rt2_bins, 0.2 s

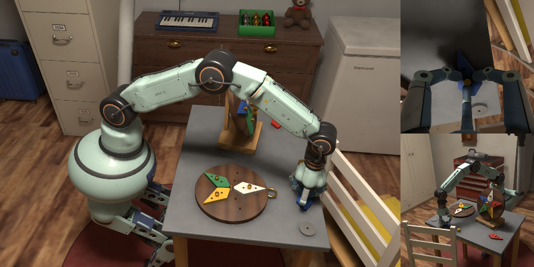R 580 -176 11, 0 0 -100, 63 -78 1, 22, tips 0 -19 132, 16 9 132, -17 9 132. Base. Camera 289 -855 828, -6 77 -64, 100 7 0

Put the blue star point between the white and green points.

0 128 128 128 128 128 128 225 128 132 128 125 126 128 131 126 128 128 128 128
